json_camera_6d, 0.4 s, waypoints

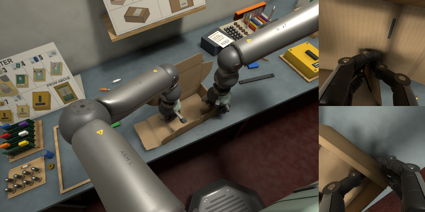R 246 -2 812, 11 40 91, 94 24 -23, 25, tips 0 -17 141, 23 15 144, 0 26 146, -23 25 146. L 44 43 835, 3 40 91, -83 52 -20, 0, tips 0 4 143, 23 6 141, 0 -11 148, -23 -1 144. Base. Camera 763, -11 -51 -85
{"right": {"position": [0.246, -0.002, 0.812], "rotation": [0.311, -0.883, 0.351, 0.943, 0.243, -0.226], "gripper": 0.025, "thumb": [0.000, -0.017, 0.141], "index": [0.023, 0.015, 0.144], "middle": [0.000, 0.026, 0.146], "ring": [-0.023, 0.025, 0.146]}, "left": {"position": [0.044, 0.043, 0.835], "rotation": [0.557, 0.753, -0.350, -0.830, 0.519, -0.205], "gripper": 0.000, "thumb": [0.000, 0.004, 0.143], "index": [0.023, 0.006, 0.141], "middle": [0.000, -0.011, 0.148], "ring": [-0.023, -0.001, 0.144]}, "base": [0.000, 0.000, 0.000]}

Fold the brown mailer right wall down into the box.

{"right": {"position": [0.246, -0.001, 0.811], "rotation": [0.294, -0.901, 0.318, 0.954, 0.257, -0.152], "gripper": 0.016, "thumb": [0.000, -0.023, 0.144], "index": [0.023, 0.017, 0.145], "middle": [0.000, 0.015, 0.144], "ring": [-0.023, 0.022, 0.145]}, "left": {"position": [0.045, 0.048, 0.841], "rotation": [0.553, 0.752, -0.360, -0.833, 0.513, -0.208], "gripper": 0.000, "thumb": [0.000, -0.017, 0.130], "index": [0.023, 0.006, 0.141], "middle": [0.000, 0.010, 0.139], "ring": [-0.023, 0.007, 0.140]}, "base": [0.000, 0.000, 0.001]}
